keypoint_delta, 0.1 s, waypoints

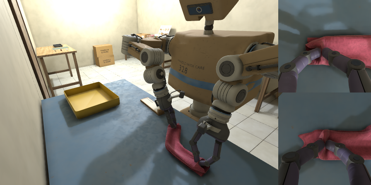R 132 420 539, 35 92 -15, -30 -5 -95, 0, tips 0 -8 147, 0 7 148. L 171 419 352, -33 93 -18, -63 -8 77, 0, tips 0 3 146, 0 -13 146. Base. Camera 450, -2 43 90, 100 5 0

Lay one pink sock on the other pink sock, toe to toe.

R499500501t500528483i500461473 L499500501497499503502500496t500477486i500536478 B500500500
